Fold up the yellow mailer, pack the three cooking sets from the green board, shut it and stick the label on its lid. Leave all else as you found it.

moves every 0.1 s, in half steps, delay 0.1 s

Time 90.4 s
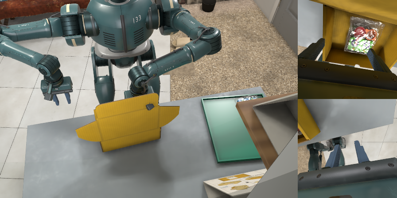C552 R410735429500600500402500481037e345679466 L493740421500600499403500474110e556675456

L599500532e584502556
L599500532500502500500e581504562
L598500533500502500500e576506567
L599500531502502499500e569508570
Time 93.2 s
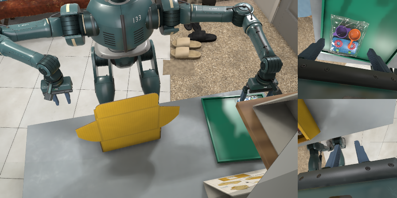C552 R410735429500600500402500481037e345679466 L616751443500600500401500486110e602689517

L500566504500498500500
L500546500
L500524500500500500500
hold
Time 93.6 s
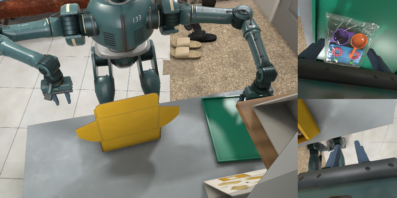C552 R410735429500600500402500481037e345678466 L617764444500600500401500486110e602692517

L500500500
L500500500500500500484
hold
hold
hold
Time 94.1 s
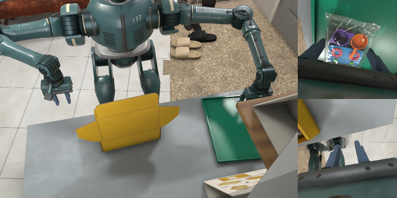C552 R410735429500600500402500481037e345678466 L617764444500600500401500486102e602693517

hold
hold
L495458498500500500504
L484420499
L452424498500498500500
